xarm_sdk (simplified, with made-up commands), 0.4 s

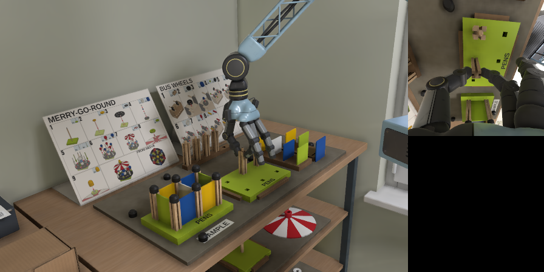R 671 282 113, -7 -2 -100, -92 -40 7, 14, tips 0 -19 174, 30 94 177, 0 18 178, -30 94 177. Camera -377 849 627, 86 -36 -36, -40 -91 -5
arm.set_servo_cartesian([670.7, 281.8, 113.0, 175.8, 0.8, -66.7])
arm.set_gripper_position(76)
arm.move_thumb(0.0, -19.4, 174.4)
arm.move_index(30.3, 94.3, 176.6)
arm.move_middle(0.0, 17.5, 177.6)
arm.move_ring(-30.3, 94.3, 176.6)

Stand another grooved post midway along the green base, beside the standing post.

arm.set_servo_cartesian([670.8, 280.8, 110.9, 175.8, 0.7, -66.7])
arm.set_gripper_position(105)
arm.move_thumb(0.0, -22.8, 174.5)
arm.move_index(30.3, 94.2, 176.7)
arm.move_middle(0.0, 21.1, 178.0)
arm.move_ring(-30.3, 94.2, 176.7)
